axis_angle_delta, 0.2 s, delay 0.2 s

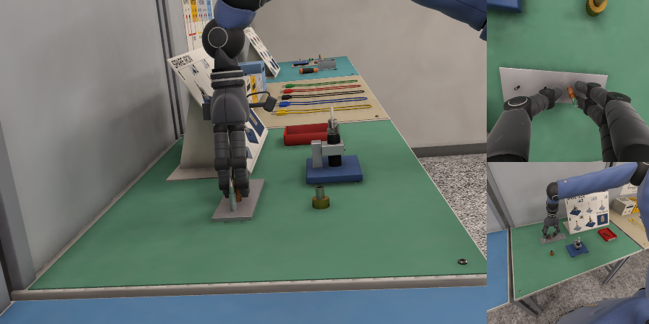R 687 161 39, -3 12 -99, -20 97 13, 19, tips 0 -21 177, 15 20 178, -15 20 178. Base. Camera 353 1046 337, 33 -91 -26, -95 -31 -11

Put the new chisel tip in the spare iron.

position: 0.0 0.0 0.0; gripper: 0.8; thumb: 0.0 0.6 0.0; index: 0.0 -0.5 0.0; middle: 0.0 -0.4 0.0
base: 0.0 0.0 0.0
